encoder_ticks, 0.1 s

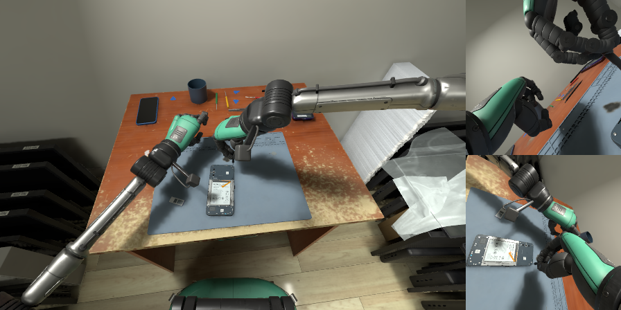R joints 103 36 -109 111 71 -43 20, 461 4 845, 4 -10 -99, 47 88 -7, 0, tips 13 38 125, 21 48 122, 4 54 123, -9 33 67, -19 34 62. L joints 13 29 -27 104 -3 -8 23, 582 94 824, 73 -26 -63, -52 38 -76, 10, tips 17 -29 107, 18 -65 108, 6 -43 74, -10 -40 66, -21 -40 60. Torso joints 218. Base. Head 0 44. Camera 148 0 1259, 60 0 -80, 0 -100 0
3218,2461,811,3314,2854,1558,2275,0,13,38,125,21,48,122,4,54,123,-9,33,67,-19,34,62,2198,2377,1745,3234,2009,1960,2308,10,17,-29,107,18,-65,108,6,-43,74,-10,-40,66,-21,-40,60,218,0,0,2048,2050,2548

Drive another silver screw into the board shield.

3209,2452,820,3335,2758,1506,2450,0,11,46,122,20,47,122,5,49,120,-9,33,67,-18,34,63,2198,2377,1745,3233,2009,1960,2308,10,17,-28,107,18,-65,108,6,-43,74,-10,-40,65,-21,-40,60,218,0,0,2048,2050,2547
